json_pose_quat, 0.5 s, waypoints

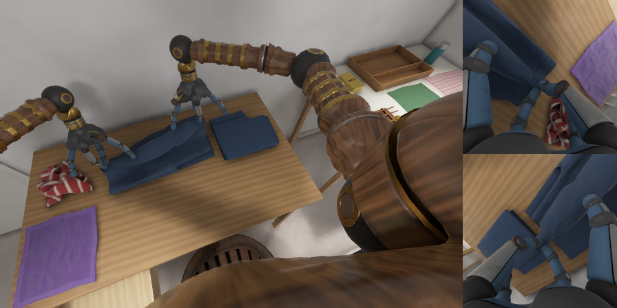R 680 -95 936, -26 0 -96, 96 0 -26, 0, tips 0 -3 177, 116 0 177, 0 16 177, -116 0 177. L 639 334 874, -41 0 -91, -91 -1 41, 0, tips 0 7 178, 115 0 177, 0 -11 178, -116 0 177. Base. Head -21 59. Camera 102 -23 1594, 47 -18 -86, -35 -94 0
{"right": {"position": [0.680, -0.095, 0.936], "rotation": [0.093, -0.702, -0.699, 0.094], "gripper": 0.000, "thumb": [0.000, -0.003, 0.177], "index": [0.116, 0.000, 0.177], "middle": [0.000, 0.016, 0.177], "ring": [-0.116, 0.000, 0.177]}, "left": {"position": [0.639, 0.334, 0.874], "rotation": [0.148, 0.693, -0.689, -0.148], "gripper": 0.000, "thumb": [0.000, 0.007, 0.178], "index": [0.115, 0.000, 0.177], "middle": [0.000, -0.011, 0.178], "ring": [-0.116, 0.000, 0.177]}, "base": [0.000, 0.000, 0.000], "head": [-0.362, 1.033]}

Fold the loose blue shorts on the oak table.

{"right": {"position": [0.724, -0.095, 0.880], "rotation": [0.081, -0.701, -0.703, 0.083], "thumb": [0.000, 0.028, 0.151], "middle": [0.000, -0.029, 0.138]}, "left": {"position": [0.660, 0.334, 0.847], "rotation": [0.167, 0.689, -0.685, -0.167], "thumb": [0.000, -0.027, 0.151], "index": [0.116, 0.000, 0.177], "middle": [0.000, 0.035, 0.135]}}
